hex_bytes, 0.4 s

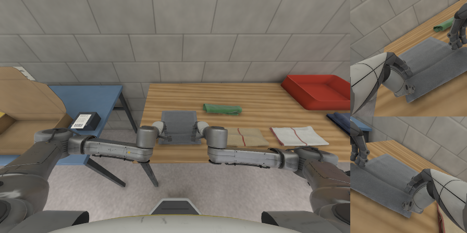R 119 590 370, -14 99 8, -1 -9 100, 29, tips 15 28 134, 25 73 135, 6 73 136, -11 74 132. L -65 591 371, 14 99 8, -3 8 -100, 29, tips 15 -28 134, 24 -73 135, 6 -74 135, -11 -74 131. Base. Head 0 49. Camera 644, 0 75 66, 100 0 0

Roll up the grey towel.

7E77D98D0800800800B738008008008008008008008008008008008007E88298D0800800800B8C800800800800800800800800800800800800800800800800800
